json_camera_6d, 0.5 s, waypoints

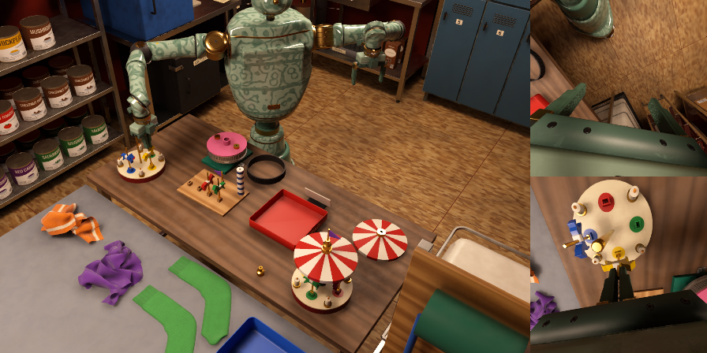R -483 -131 1987, -1 75 66, 53 -55 64, 5. L 427 -404 2020, 0 76 65, 98 -13 15, 110. Base. Camera 1352, 1 -76 -65
{"right": {"position": [-0.483, -0.131, 1.987], "rotation": [-0.847, -0.353, 0.397, 0.531, -0.555, 0.641], "gripper": 0.005}, "left": {"position": [0.427, -0.404, 2.020], "rotation": [-0.199, -0.641, 0.742, 0.980, -0.127, 0.153], "gripper": 0.110}, "base": [0.000, 0.000, 0.000]}

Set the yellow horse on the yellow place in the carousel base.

{"right": {"position": [-0.483, -0.122, 1.995], "rotation": [-0.847, -0.352, 0.398, 0.531, -0.554, 0.641], "gripper": 0.000}, "left": {"position": [0.427, -0.403, 2.020], "rotation": [-0.199, -0.641, 0.742, 0.980, -0.126, 0.154], "gripper": 0.110}, "base": [0.000, 0.000, 0.000]}
